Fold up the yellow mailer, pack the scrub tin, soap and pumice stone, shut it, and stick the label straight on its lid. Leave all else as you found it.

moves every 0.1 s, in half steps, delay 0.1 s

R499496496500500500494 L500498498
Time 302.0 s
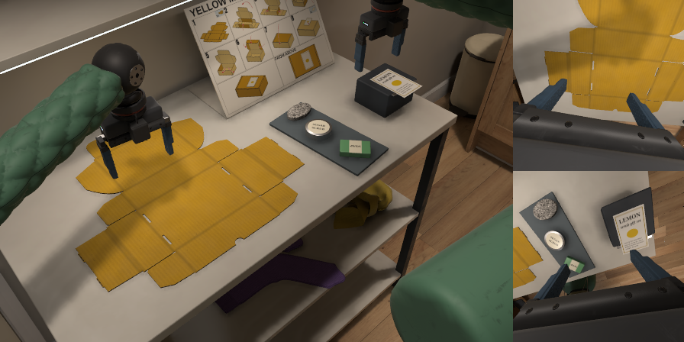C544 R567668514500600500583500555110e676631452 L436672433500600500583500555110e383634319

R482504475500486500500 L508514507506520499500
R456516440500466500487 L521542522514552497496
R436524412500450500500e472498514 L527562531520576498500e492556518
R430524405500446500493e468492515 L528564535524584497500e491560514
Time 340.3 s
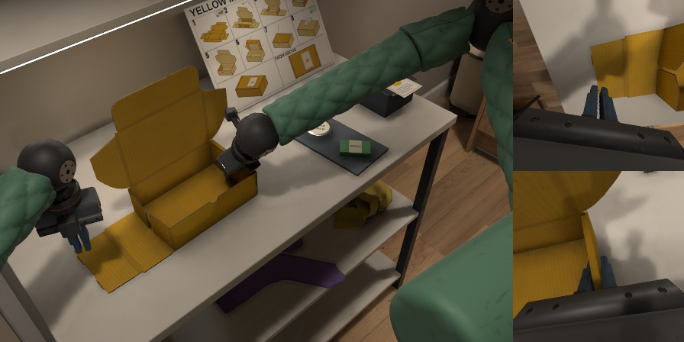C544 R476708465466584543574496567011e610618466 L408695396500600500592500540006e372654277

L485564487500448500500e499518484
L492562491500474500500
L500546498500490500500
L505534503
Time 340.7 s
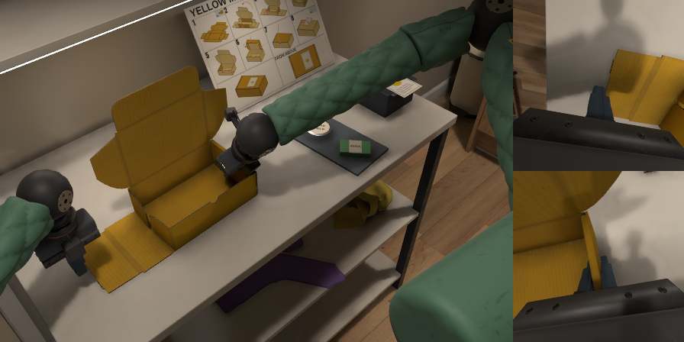C544 R476709465466584543574496567011e610618466 L405709393500600500574500567000e372658272

L510518506
L510506508
L512500508
L510498508
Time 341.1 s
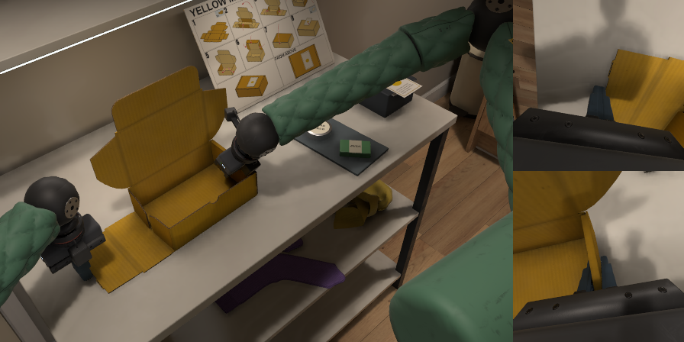C544 R476709465466584543574496567011e610618466 L406713394500600500574500568000e372660273

hold
L507498505
hold
hold
hold
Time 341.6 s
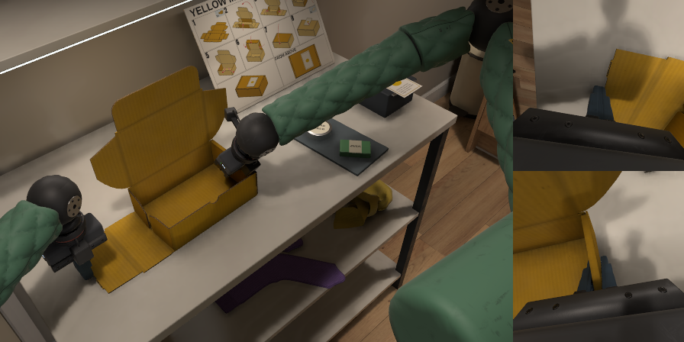C544 R476709465466584543574496567011e610618466 L407713394499600499574501568000e372659274

L507496505
L508492507
R499526506 L510486506503502497500
L510482506507502492500
L511478506514502487500
L514472509523500475500
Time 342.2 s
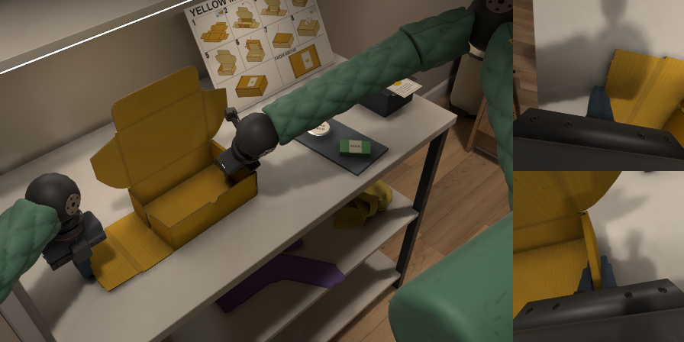C544 R476709465466584543574496567011e610618466 L407711395501600500574499567000e372659274

L515468511532500467500
L520466516535500464500
L527466523533500464500e502520463
L540474534526502470500e501514487
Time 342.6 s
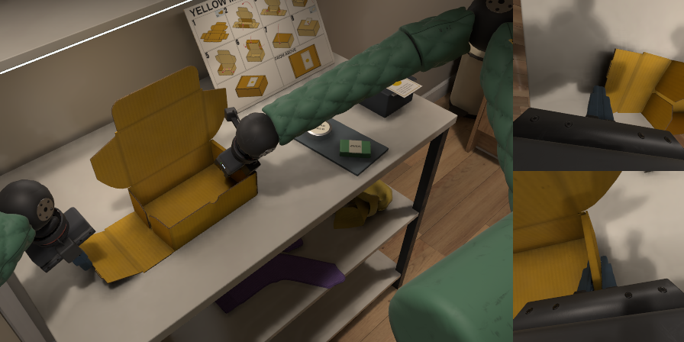C544 R476709465466584543574496567011e610618466 L408705396520596518571473565000e372663264

Re475514505 L550488542518502480500e499510515
L555504547510500488500
L546502543505500495500
L529522522502500500500
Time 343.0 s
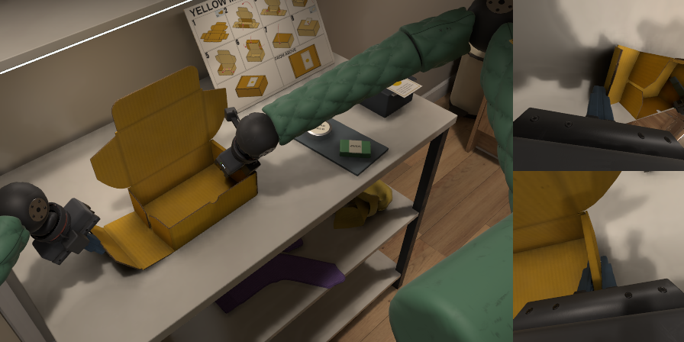C544 R476709465466584543574496567011e610618466 L416701404534589531566454560000e372664265

L514528507500500502510
L505502503500498510500
L509464512500494518532
L518442525501492524500e501458545
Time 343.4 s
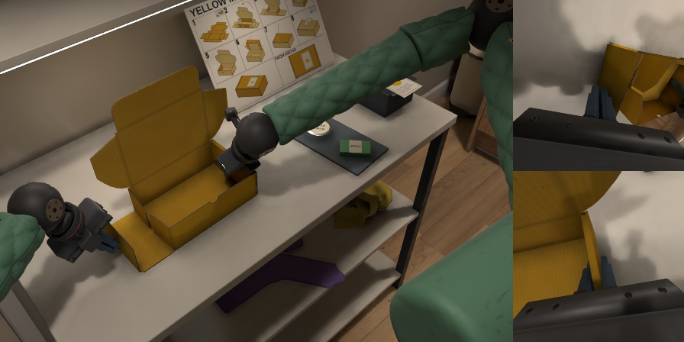C544 R476709465466584543574496567011e610618466 L420705406532590531566456560010e371665268

L526442535504490528528e501458551
L534456544512490526500e504466554
L539472549517490521524
L539492549522490518500
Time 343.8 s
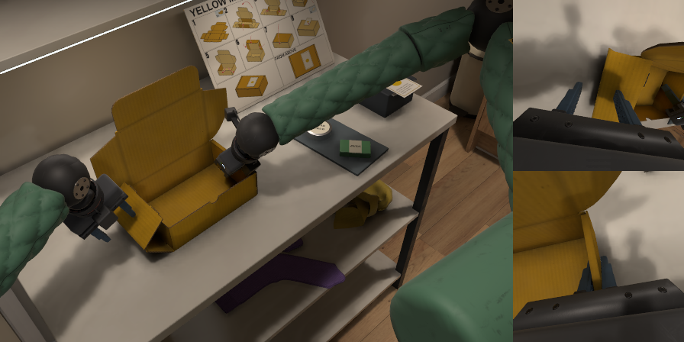C544 R476709465466584543574496567011e610618466 L424694413513592536569466563058e372657277

L537504547526488515478
L542506552523488520500
L542502554517490529500
L532510546505492544500
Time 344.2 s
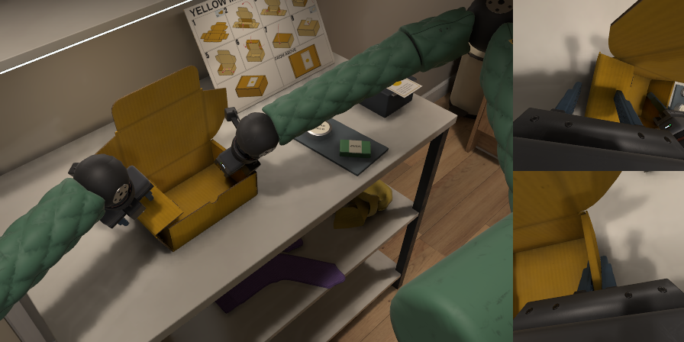C544 R476709465466584543574496567011e610618466 L432694423499586551569464563054e372656286

L519524531495492554504e520466602
L505532513482494551500e522462593
L498536500476498542500
L492536493479500525494
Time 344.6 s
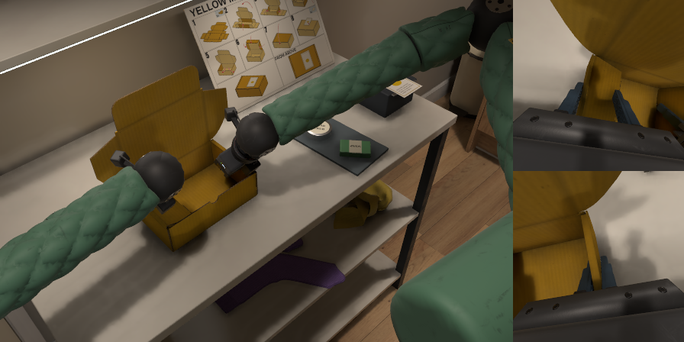C544 R476709465466584543574496567011e609618466 L436698430469582548574489567058e376650304

L492532490490500510487
L489526488
L489518488497498503484
L490506490
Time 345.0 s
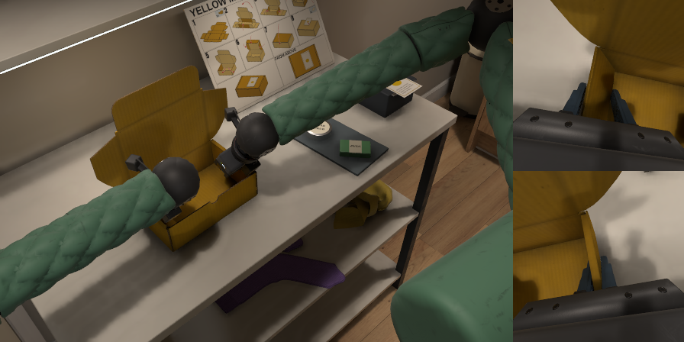C544 R476709465466584543574496567011e609618466 L435705429459582541574503567046e377649309

L490498492497500503487
L490494490
L492492491498500502490
hold
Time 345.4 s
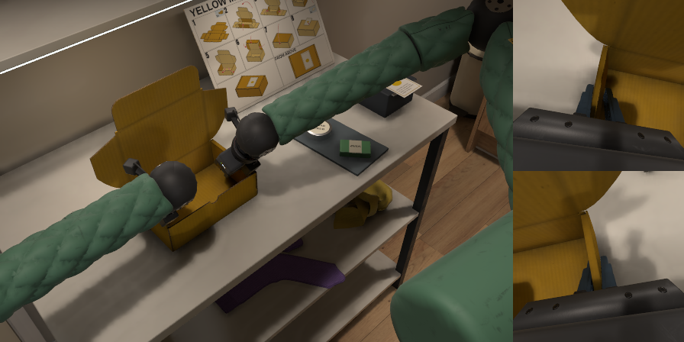C544 R476709465466584543574496567011e609618466 L433706427459582540574505567020e377650308

hold
R499526506511504502500 L497494497
L497494497498498502496
hold
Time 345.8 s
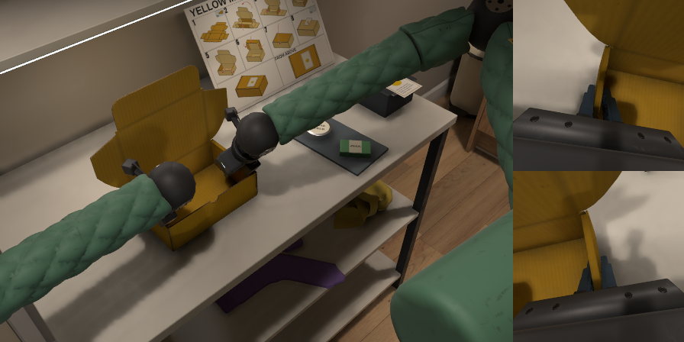C544 R476709465466584542574496567011e610618466 L433706427459582540574505567015e377650307

hold
hold
hold
hold
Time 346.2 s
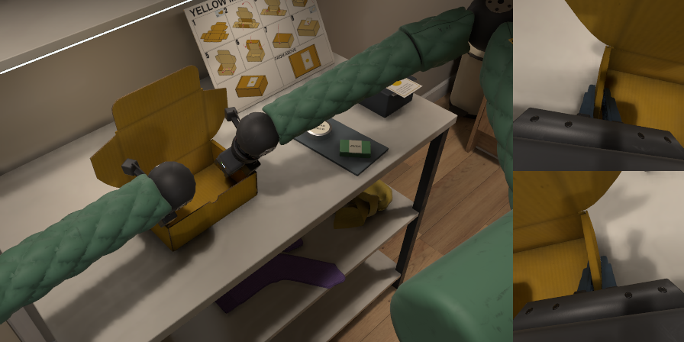C544 R476709465466584542574496567011e610618466 L433706427459582540574505567014e377650307

hold
hold
hold
hold
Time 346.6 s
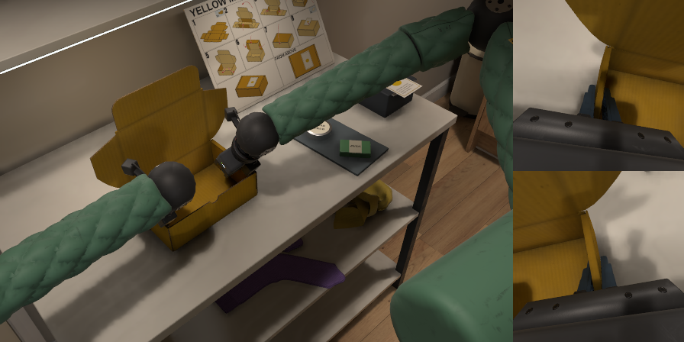C544 R476709465466584542574496567011e610618466 L433706427458582540574505567013e377650307

hold
L498502500
L498510500e502502508
L498518500
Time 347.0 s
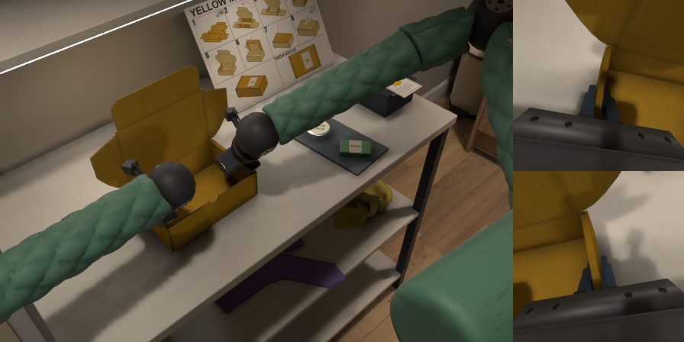C544 R476709465466584542574496567011e609618466 L432706427458582540574505567013e377650307

L500526500
L500528500
L498532502498500502493
L498532502
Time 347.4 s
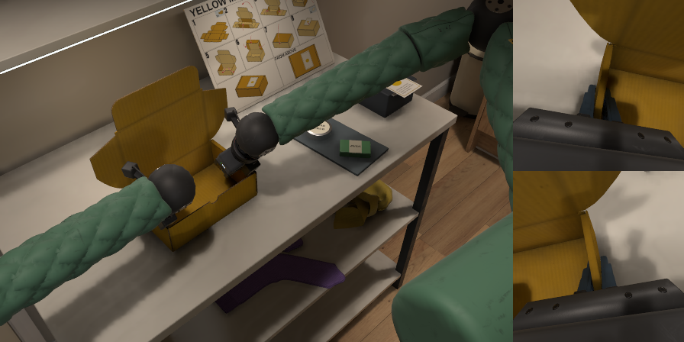C544 R476709465466584542574496567011e609618466 L433708427459582539574505567014e377650308

L498530502503500503500
hold
hold
hold
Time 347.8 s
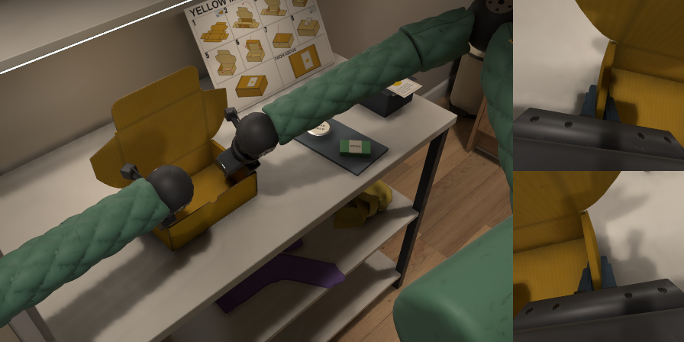C544 R476709465466584542574496567011e609618466 L433708426460583539574504567010e376651307

L499528504500500508504
hold
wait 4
R499506506511502502510 L499508504502500508510
R499488506511502502520 L499490504502500508520
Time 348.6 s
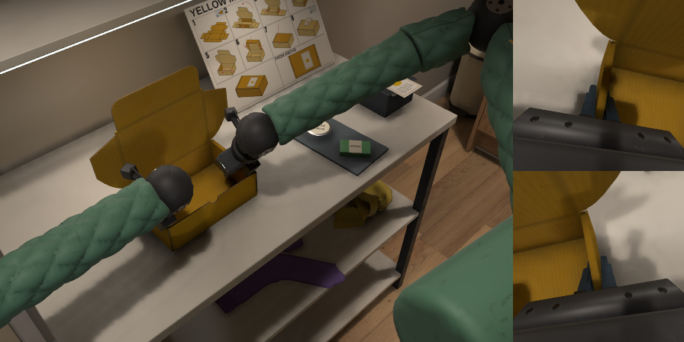C544 R476709465466584542574496567011e609618466 L433708426461583539574504567010e376651307

R501468504e494482493 L501468504e506480509
R505450495508502500507e498472490 L505450497501498504504e506472507
R515424483494502493500e505464487 L515426483492498493500e506464501
R522414481483502485500e511466485 L519416473484500481511e505468495
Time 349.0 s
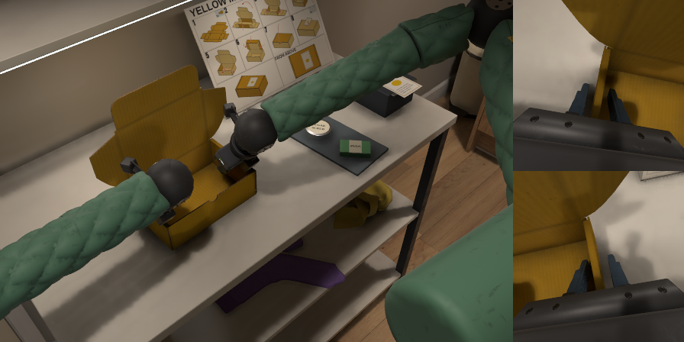C544 R475704466467583545575494566034e610615465 L432704428459583538574505567034e377648307

R533420499478500484500e526478488 L501418469485502470500e495484466
R546440523481500488515e542496495 L481436459490504461512e484508436
R565462545486500491500e560514503 L459464443491504457500e478530407
R581484554488500490512e571526505 L452490431493506457511e477544394
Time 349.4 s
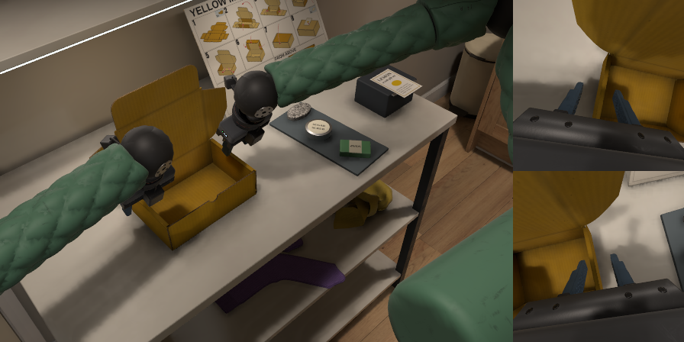C544 R482689466475591534575496566049e617609462 L433688421476592531575498566057e376643299

R588500559488500492500e573534507 L449506425493506457500e483550391
R588506557490500494512e570536503 L449508425495504456512
R588508557492500493500e566536502 L449508425493504459500
R588510557492500493513e564538501 L452508429494504460500
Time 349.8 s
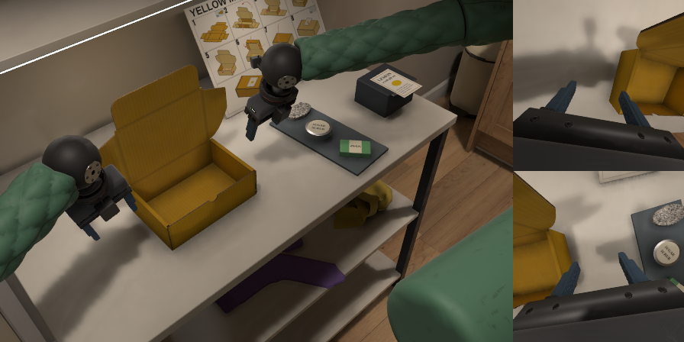C544 R499688477480594526574497567073e635614462 L422688406507596526574477564080e372652276

R590512558490502494500e561536499 L470504455496504474500
R590516558490502494513e559536498 L490502482
R590518558490500492500e553536497
R588524555490500492500e542536497
